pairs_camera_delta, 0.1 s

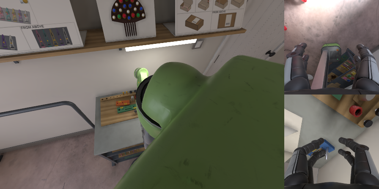R 49 -29 907, 22 43 88, -71 -55 45, 37, tips 18 -27 146, 18 26 146, -18 26 146, -18 -26 146. L -299 815 124, 1 62 79, -82 -45 36, 126, tips 18 74 147, 18 -74 147, -18 -74 147, -18 74 147. Base. Head -60 52. Camera 1662, 0 -62 -78

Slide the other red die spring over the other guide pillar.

R: position x=-49 y=+5 z=+26 rotation rx=+0.0 ry=-2.9 rz=-2.9 thumb thumb_x=+0 thumb_y=+0 thumb_z=+0 index index_x=+0 index_y=+0 index_z=+0 middle middle_x=+0 middle_y=+0 middle_z=+0 ring ring_x=+0 ring_y=+0 ring_z=+0 | L: position x=+0 y=+0 z=+0 | base forward=+0 left=+0 turn_left=+0.0 | head pan=-0.1 tilt=+0.0
